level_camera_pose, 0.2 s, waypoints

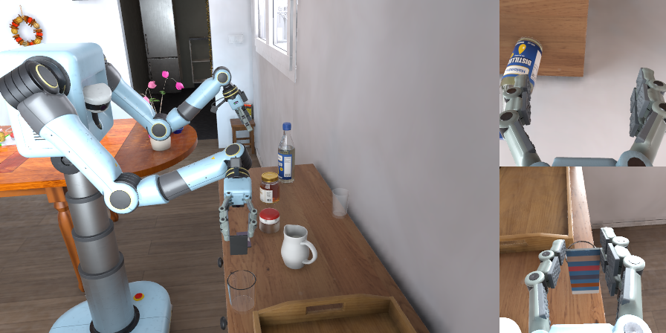R -39 461 690, 3 41 -91, -100 -3 -4, 40. L -16 441 1427, 42 90 5, -11 0 99, 104. Camera 630, -1 40 92, 100 3 0
R490615422503541409400497496040 L496610607542590505489500599104

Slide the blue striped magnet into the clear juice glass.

R490611418505525403400498495031
